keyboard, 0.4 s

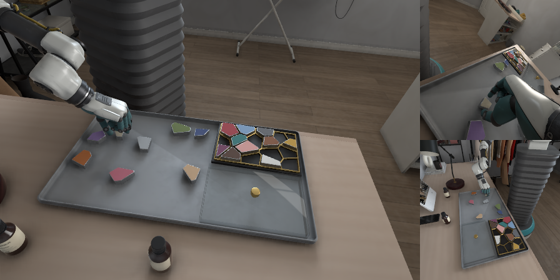R -239 513 552, 0 100 0, 98 0 22, 18, tips 15 24 125, 15 70 126, 6 43 74, -10 40 66, -21 39 60. Base. Camera 544, 4 70 72, 100 -5 0

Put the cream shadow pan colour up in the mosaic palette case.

> f6 x1
